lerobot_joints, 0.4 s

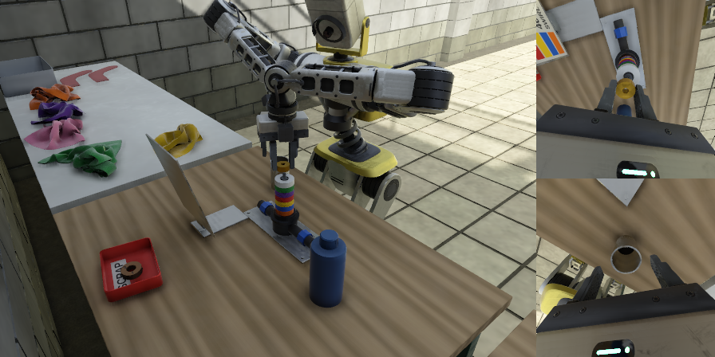R joints 129 10 -115 125 -63 57 -130, 270 -10 121, 0 0 -100, 74 -68 0, 82. L joints 119 43 -104 107 112 -90 122, 409 169 204, 0 0 -100, -87 49 0, 31. Torso joints 393. Base. Camera 929 794 644, -52 -69 -51, -79 62 -3
{"right_j1.pos": 129.4, "right_j2.pos": 10.4, "right_j3.pos": -115.2, "right_j4.pos": 124.8, "right_j5.pos": -62.9, "right_j6.pos": 57.1, "right_j7.pos": -130.1, "right_grip.pos": 75, "left_j1.pos": 119.4, "left_j2.pos": 43.2, "left_j3.pos": -104.4, "left_j4.pos": 106.9, "left_j5.pos": 111.8, "left_j6.pos": -90.1, "left_j7.pos": 121.7, "left_grip.pos": 28, "t1.pos": 392.9, "forward.pos": 0.0, "left.pos": 0.0, "turn_left.pos": 0.0}

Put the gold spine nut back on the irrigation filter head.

{"right_j1.pos": 129.4, "right_j2.pos": 10.4, "right_j3.pos": -115.2, "right_j4.pos": 124.8, "right_j5.pos": -62.9, "right_j6.pos": 57.1, "right_j7.pos": -130.0, "right_grip.pos": 75, "left_j1.pos": 119.4, "left_j2.pos": 43.4, "left_j3.pos": -104.3, "left_j4.pos": 108.7, "left_j5.pos": 111.8, "left_j6.pos": -89.5, "left_j7.pos": 124.1, "left_grip.pos": 19, "t1.pos": 393.0, "forward.pos": -0.2, "left.pos": 0.0, "turn_left.pos": 0.0}
